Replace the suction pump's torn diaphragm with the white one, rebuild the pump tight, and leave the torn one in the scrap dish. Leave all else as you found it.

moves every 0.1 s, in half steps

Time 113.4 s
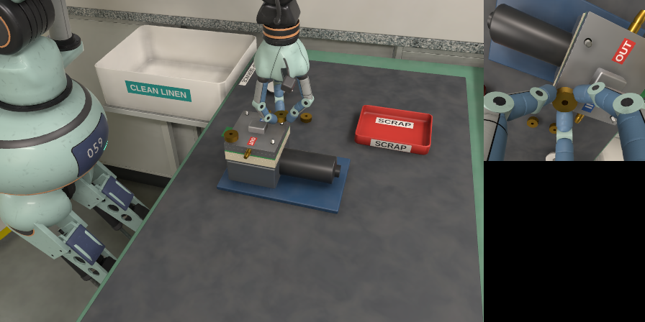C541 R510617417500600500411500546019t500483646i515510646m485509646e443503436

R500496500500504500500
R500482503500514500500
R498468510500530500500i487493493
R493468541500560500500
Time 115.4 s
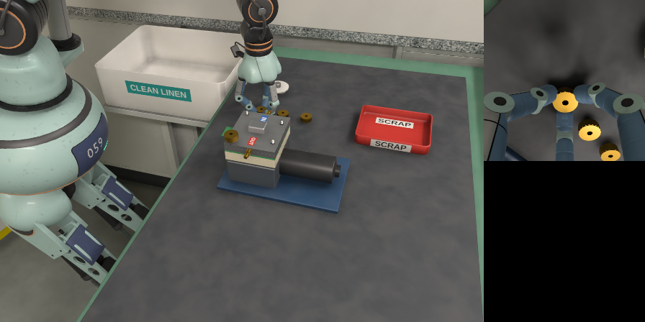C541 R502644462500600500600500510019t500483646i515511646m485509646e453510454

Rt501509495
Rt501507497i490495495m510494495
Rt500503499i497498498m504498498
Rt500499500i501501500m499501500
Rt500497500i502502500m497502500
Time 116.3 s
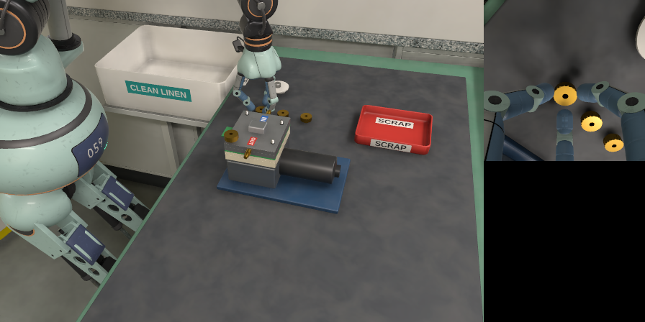C541 R501640462500600500600500498027t500479646i518513646m482511646e450507454

R494432481500590500500t500498501m498501501
R491428465500604500500
R488430452501608502500
R487432448501606502500t500499500
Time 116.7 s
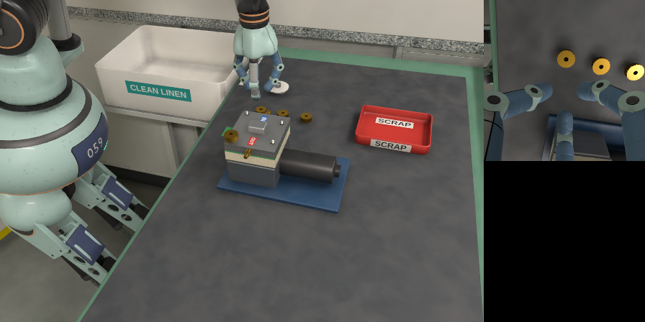C541 R500626457500600500579500438030t500477647i520512646m480512647e440499450

R486432444500608500500
R482442436500608500500
R480456427500608500500
R479474420500608503500
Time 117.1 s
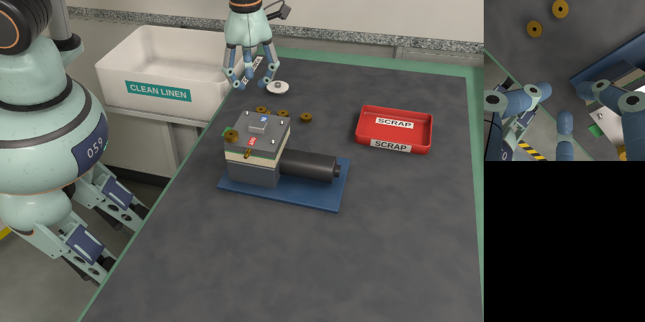C541 R496612441501600500499500400031t500476647i520512646m480512647e430493445

R478488416500608503500
R478496416500608500500
R478496416499606498500
R477496414498606501500
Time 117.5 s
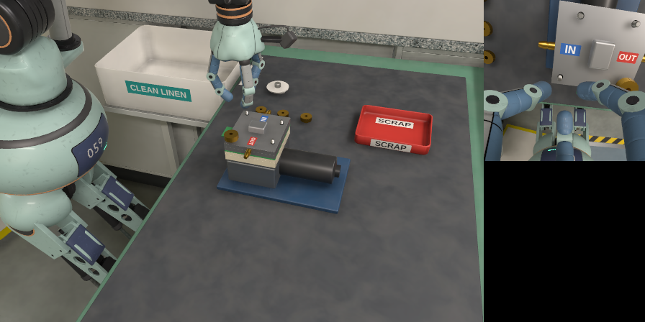C541 R492610425500600501433501426031t500476647i520512646m480512647e427492440

R478498416498608501500
R482498429500608500500
R486498446500600500500
R492498470498562501500
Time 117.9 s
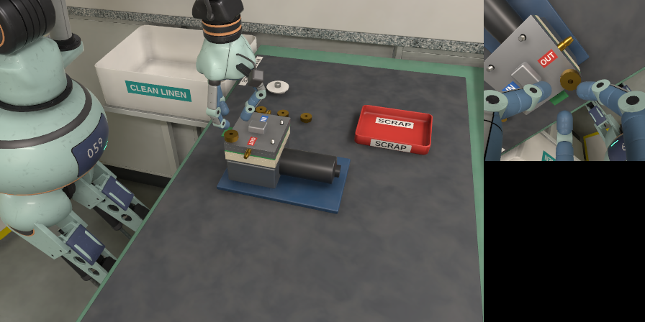C541 R487610407501600501400500506031t500476647i520512646m480512647e426492436

R497500490
R500500500498502501500
hold
hold
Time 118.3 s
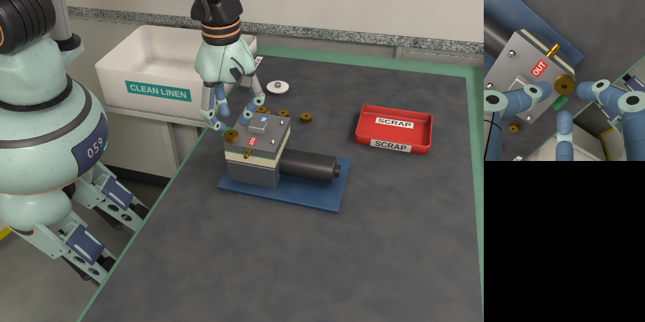C541 R487610406500600500401500515031t500476647i520512646m480512647e426492435

R498524501
R498544501
R501542502
R503526500
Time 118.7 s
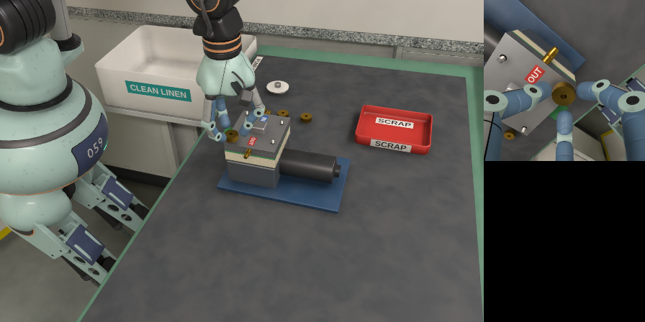C541 R487616406500600500401500515031t500476647i520512646m480512647e430494434

R500514500
hold
hold
R500500500
Rt500505500i497498500m504497500
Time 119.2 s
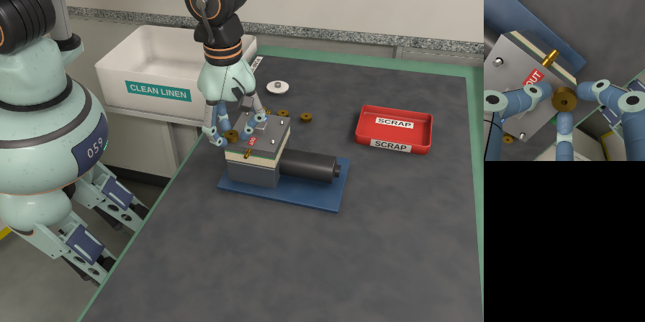C541 R487618406500600500401500515031t500476647i520512646m480512647e431495433

hold
R500500500500498500500t500505500i497498500m505497500
R500500500500496500500t500505500i496498500m505497500
R500500500500488500500t500500499m501500500
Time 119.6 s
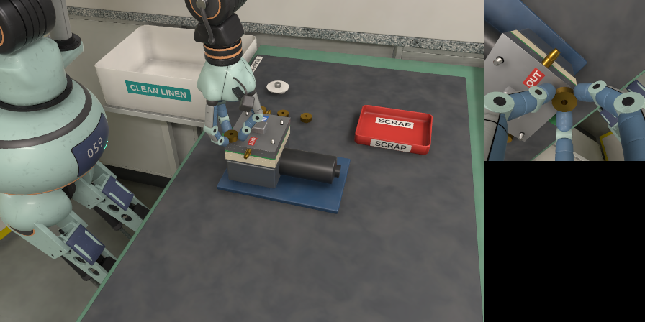C541 R487618406500600500401500512022t500481647i517510647m484509648e431495433

R500500500500452500500t500502499i499499500m503498499
R500500500500412500500t500508496i491494495m511494494
R500500500500394500500t500516493i484489490m520489489
R500500500500392500500t500519491i479486486m524487485
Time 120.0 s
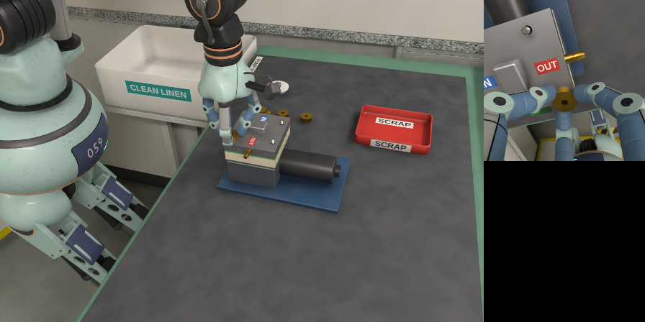C541 R487618406500600500414500450019t500482646i515510646m485508647e431495433

R500500500500392500500
R500500500500392500500
R500498500500390500500
R500498500499390498500
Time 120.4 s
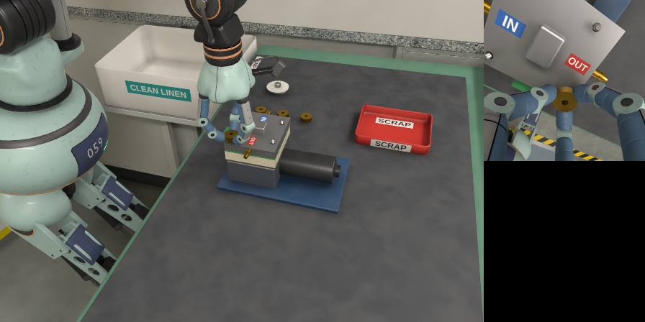C541 R487618406500600500469500405019t500483646i515510646m485508647e431495433

R502500499499392498500
R502500499500394500500
R500498500498392501500
R500498500498392501500
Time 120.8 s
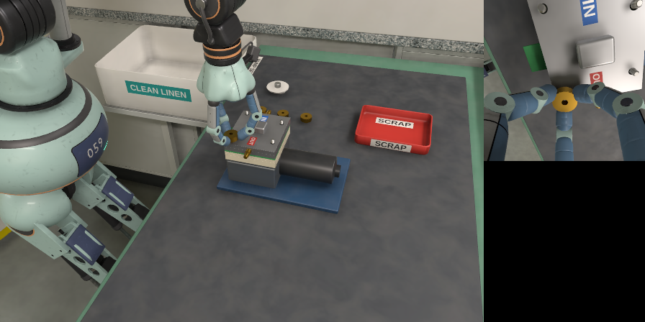C541 R487618406500600500556500417019t500483646i515510646m485508647e430495433

R500500500500390500500
R500500500500390500500
R500498500500392500500
R500500500500390500500
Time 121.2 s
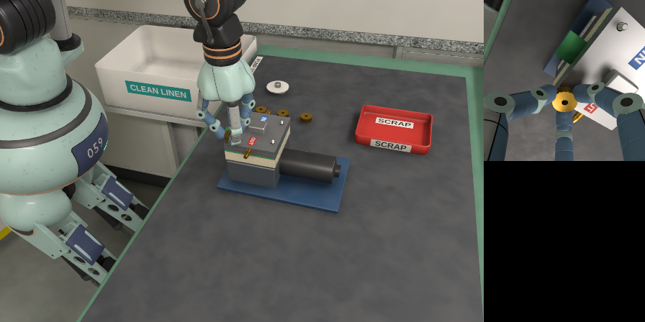C541 R487618406500600500599500485019t500483646i515510646m485508647e430495433

R500500500500390500500
R500498500498392501500
R500500500498390501500
R500500500500392500500
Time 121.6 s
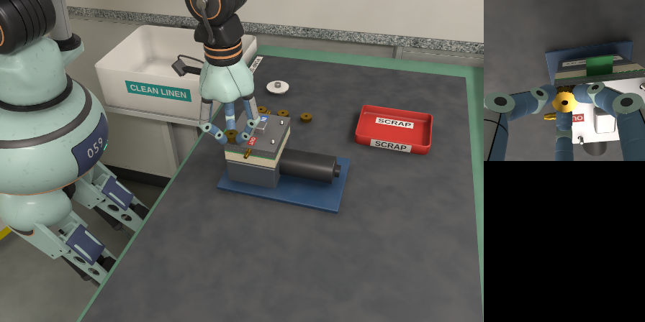C541 R487618406500600500578500563019t500483646i515510646m485508647e431495433

R500498500500392500500
R500498500500392500500
R498500501500390500500i480485486m523488485
R498500501499392498500
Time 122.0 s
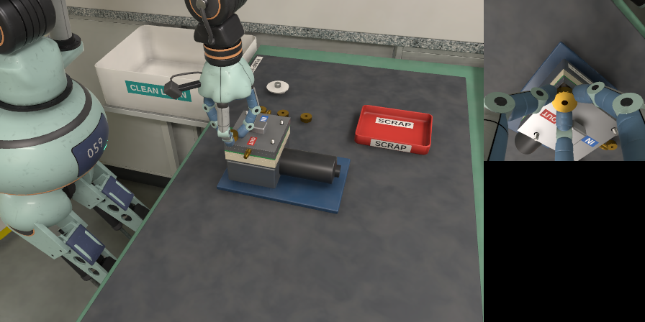C541 R487618406500600500516500599019t500483646i515509646m485508647e431495433

R498498501499392498500
R500498500498392501500
R500500500498390501500
R499500498500398500500
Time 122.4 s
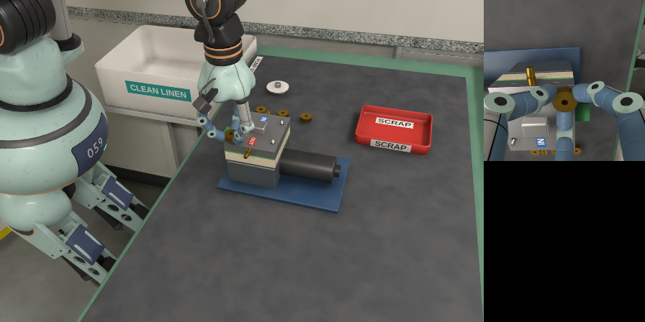C541 R487618406500600500431500573019t500483646i516509646m486509646e431495433

R499498498500438500500
hold
R499500498500496500500
hold
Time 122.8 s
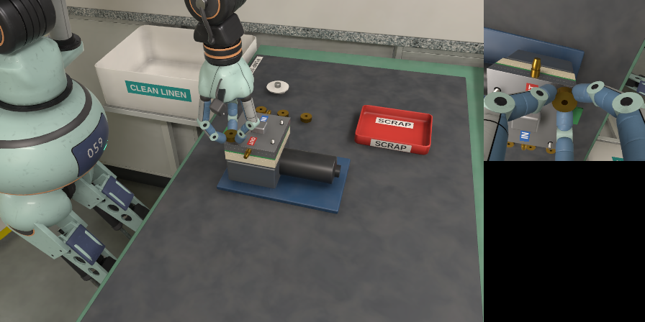C541 R487618406500600500419500559019t500483646i516509646m486509646e431495433

hold
R499498498500504500500t500513494i484490491m517490490
R499498498500514500500t500505498i494496497m506497497
R499500498500550500500t500499500i501500500m499500500
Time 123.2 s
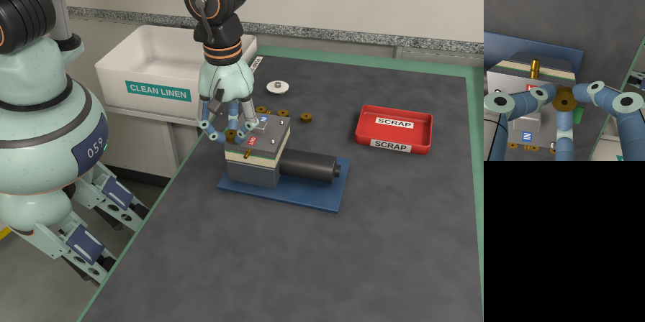C541 R487618406500600500425500566020t500482647i516509646m485510647e430495433

R499500498500590500500t500497500i503502500m497501500
R500500500500608500500t500496500i503502500m497502500
R500500500500612500500
R500500500500610500500i501501500
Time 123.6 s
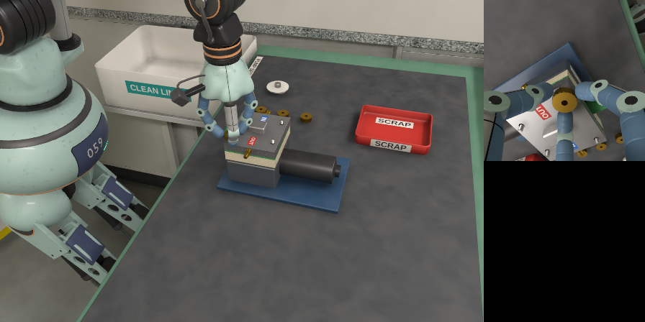C541 R487618406500600499495501600027t500478647i519511646m482511647e430495433

R500500500502610499500t500499500m498500500
R500500500502610499500t500499500i501501500m498500500
R500500500501612502500t500499500
R500500500501610502500
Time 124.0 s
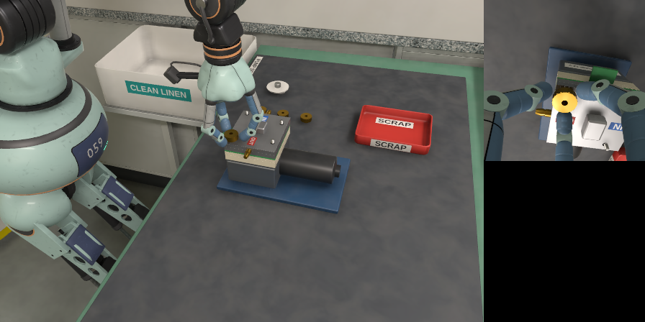C541 R487618406499600500571500570030t500477647i520511646m480511647e431495433

R500500500502608499500
R500500500502610499500
R500500500500612500500
R500500500500612500500
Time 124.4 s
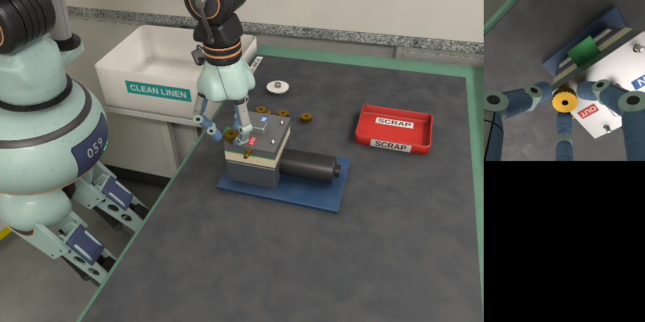C541 R487618406500600500600500495030t500477647i520512646m480512647e430495433

R500500500500612500500
R500500500500612500500
R500500500502608499500
R500498500502608499500
